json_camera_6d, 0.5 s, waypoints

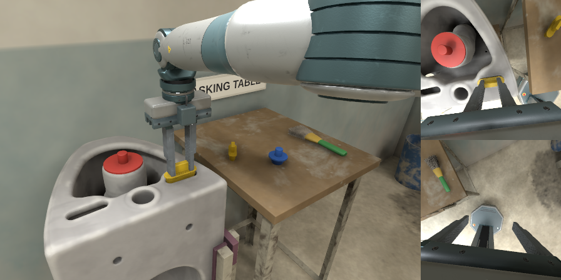R 758 -197 738, -2 88 47, 100 0 4, 128. L -67 61 629, -2 88 47, 85 -23 48, 35. Base. Camera 476, 2 -88 -47
{"right": {"position": [0.758, -0.197, 0.738], "rotation": [-0.032, -0.467, 0.883, 0.999, 0.004, 0.038], "gripper": 0.128}, "left": {"position": [-0.067, 0.061, 0.629], "rotation": [-0.529, -0.410, 0.743, 0.848, -0.231, 0.477], "gripper": 0.035}, "base": [0.000, 0.000, 0.000]}

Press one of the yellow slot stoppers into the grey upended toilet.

{"right": {"position": [0.760, -0.197, 0.738], "rotation": [-0.032, -0.467, 0.884, 0.999, 0.004, 0.038], "gripper": 0.128}, "left": {"position": [-0.066, 0.085, 0.642], "rotation": [-0.529, -0.411, 0.743, 0.848, -0.231, 0.477], "gripper": 0.025}, "base": [0.000, 0.000, 0.000]}
